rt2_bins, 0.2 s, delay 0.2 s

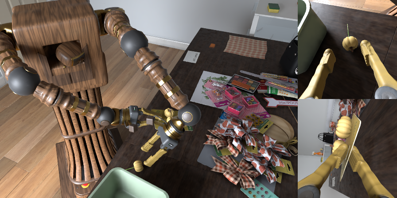R 444 289 85, 20 95 -22, -4 -21 -98, 0. L 589 191 77, -5 -66 -75, -98 20 -10, 52. Camera 1084 17 787, -71 26 -65, 35 94 -1

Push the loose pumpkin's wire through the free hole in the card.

0 128 128 128 128 128 128 255 128 128 128 128 129 128 121
